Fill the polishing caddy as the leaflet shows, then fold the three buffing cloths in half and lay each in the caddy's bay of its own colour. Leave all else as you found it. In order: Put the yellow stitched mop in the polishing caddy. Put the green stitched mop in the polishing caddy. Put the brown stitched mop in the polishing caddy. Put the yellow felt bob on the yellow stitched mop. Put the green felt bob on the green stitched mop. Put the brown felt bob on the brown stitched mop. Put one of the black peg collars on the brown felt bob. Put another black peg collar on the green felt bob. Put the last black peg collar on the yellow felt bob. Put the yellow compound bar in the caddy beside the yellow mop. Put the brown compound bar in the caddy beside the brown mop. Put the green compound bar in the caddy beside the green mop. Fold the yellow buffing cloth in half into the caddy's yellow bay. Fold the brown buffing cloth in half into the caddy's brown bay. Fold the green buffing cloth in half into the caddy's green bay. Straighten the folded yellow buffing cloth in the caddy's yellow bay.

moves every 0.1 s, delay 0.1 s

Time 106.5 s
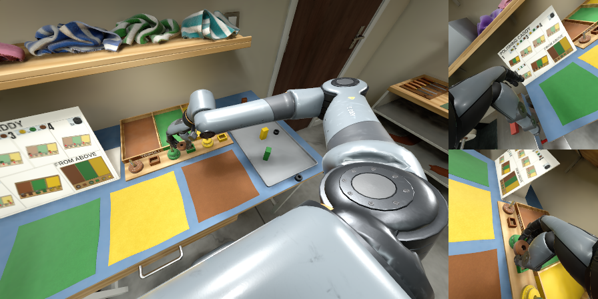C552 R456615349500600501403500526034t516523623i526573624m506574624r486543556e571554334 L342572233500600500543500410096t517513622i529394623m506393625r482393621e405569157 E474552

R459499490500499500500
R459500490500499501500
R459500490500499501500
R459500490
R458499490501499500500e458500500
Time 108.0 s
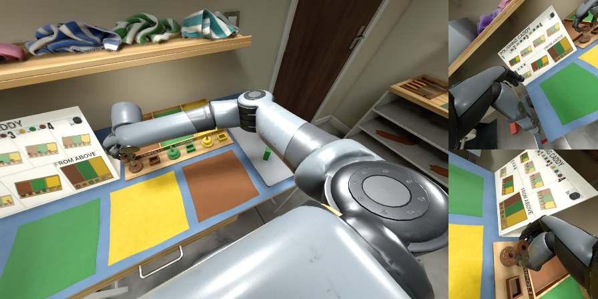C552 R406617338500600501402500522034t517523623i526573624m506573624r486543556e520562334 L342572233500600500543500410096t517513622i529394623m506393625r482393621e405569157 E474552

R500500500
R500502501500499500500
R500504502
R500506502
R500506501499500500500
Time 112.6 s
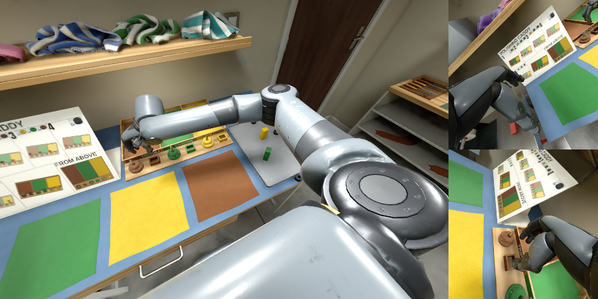C552 R426615344499600500403499524047t517515623i526578625m506579624r487540567e540559338 L342572233500600500543500410096t517513622i529394623m506393625r482393621e405569157 E474552

R543500513500502499500e542497500
R543500513499502500500e541494498
R543501513499502500500t500501500
R543501513500502499500
R543500513500502499500
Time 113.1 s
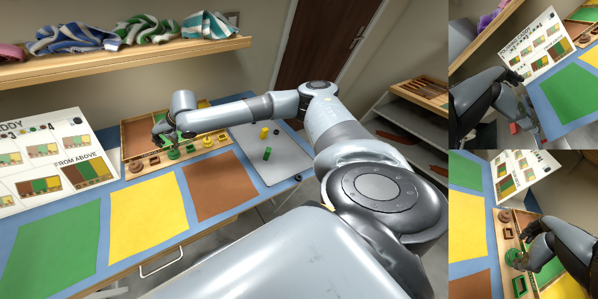C552 R449615351499600500404499528046t517515623i526578625m506578624r487540567e562557337 L342572233500600500543500410096t517513622i529394623m506393625r482393621e405569157 E474552

R543500513500502500500
R542500513500502500500i500499500
R543501513499502499500
R543501513499502499500e532482484
R542500513500502500500
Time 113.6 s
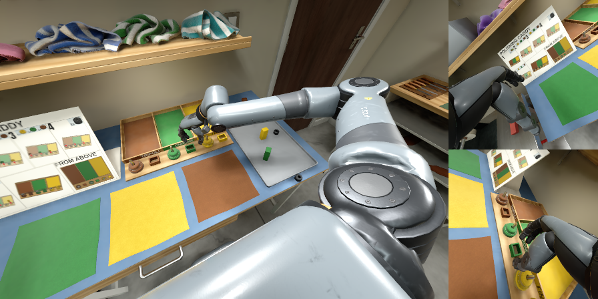C552 R473615358499600500405499532046t517516623i526577625m506578624r487540567e582550329 L342572233500600500543500410096t517513622i529394623m506393625r482393621e405569157 E474552

R542500513500502500500m500499500
R543500513500502499500t500503500i500498500
R543500513500502499500t500501500i500499500
R543501513499502500500
R542501513499503500500i500501500
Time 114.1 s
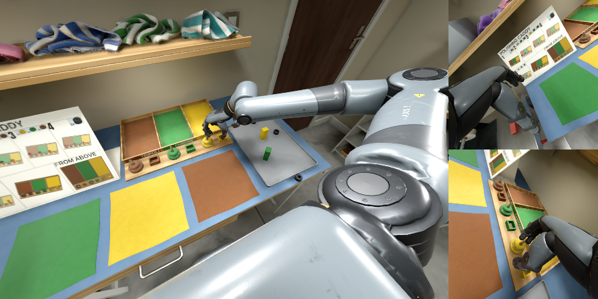C552 R497615365499600500407499536043t517517623i526576625m506577624r487540567e596541318 L342572233500600500543500410096t517513622i529394623m506393625r482393621e405569157 E474552

R528500509
hold
R501500501
hold
R501500500
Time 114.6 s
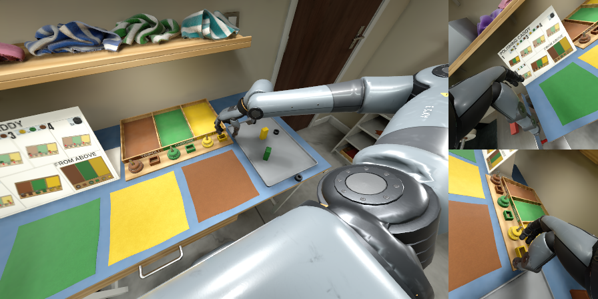C552 R504615367500600500407500537044t517517623i526577625m506577624r487540567e599539315 L342572233500600500543500410096t517513622i529394623m506393625r482393621e406569157 E474552

R514499504501501500500
R532499510501503500500
R541499514500504500500
R542499515500505499500
R541499517500505499500
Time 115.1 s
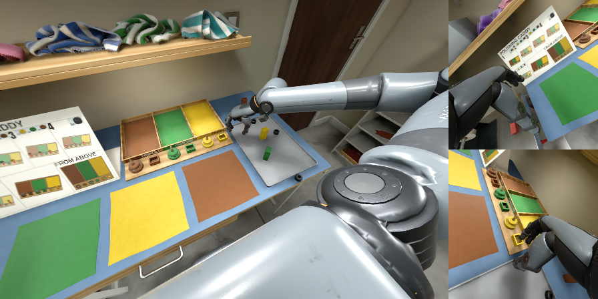C552 R520614373500600501409500543044t517517623i526577625m506577624r487540567e603533308 L342572233500600500543500410096t517513622i529394623m506393625r482393621e405569157 E474552

R541500517499505500500
R542500517500506500500
R542500517500506500500
R542500517500505500500
R541500517500505500500
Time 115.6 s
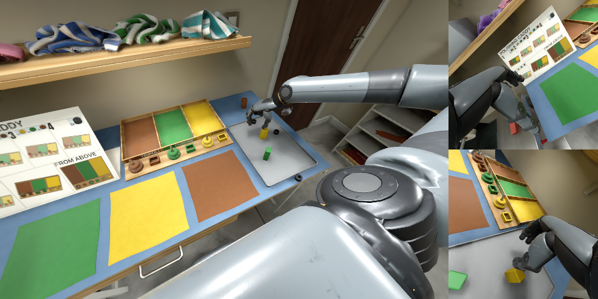C552 R543614382500600500414499551044t517517623i526577625m506577624r487540567e606529302 L342572233500600500543500410096t517513622i529394623m506393625r482393621e405569157 E474552

R541500517500505499500
R541500517500505499500
R540502516500505500500
R537505515500505500500
R527516511500504500500
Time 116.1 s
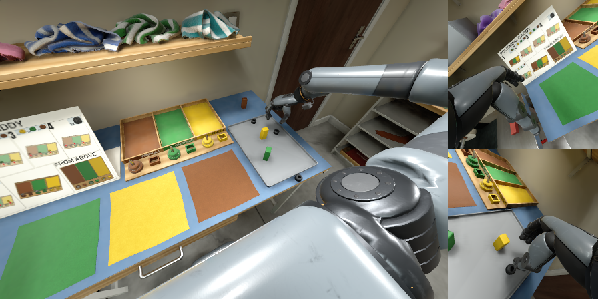C552 R563615390500600501419500559044t517517623i526577625m506577624r487540567e606529301 L342572233500600500543500410096t517513622i529394623m506393625r482393621e405569157 E474552

R515528506
R506535503
R502536501
R500529500e495509511
R500520500e495506510
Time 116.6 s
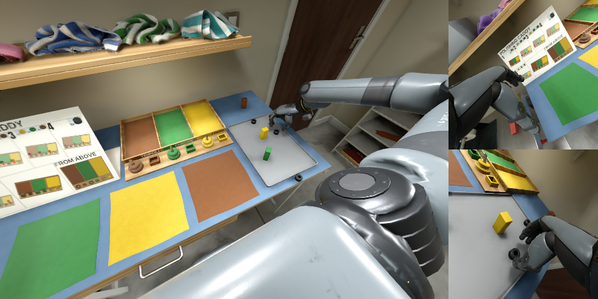C552 R569632392500600500421500561044t517517623i526577625m506577624r487540567e604536307 L342572233500600500543500410096t517513622i529394623m506393625r482393621e405569157 E474552

R499513501e498506504
R500511499e499506503
R500507499
R500504500
R500503500
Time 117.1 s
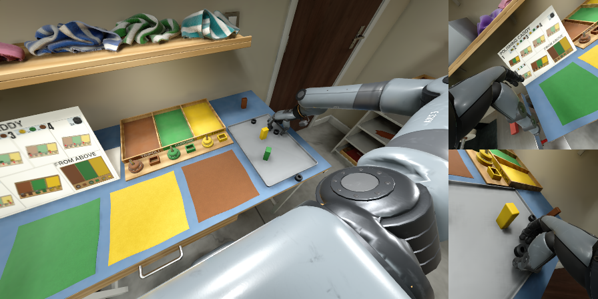C552 R569637392500600500420500561044t517517623i526577625m506577624r487540567e603538309 L342572233500600500543500410096t517513622i529394623m506393625r482393621e405569157 E474552

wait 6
R500500499
hold
hold
hold
R500500499t500504500i500496500m500496500
R500500498t500505500i500495500
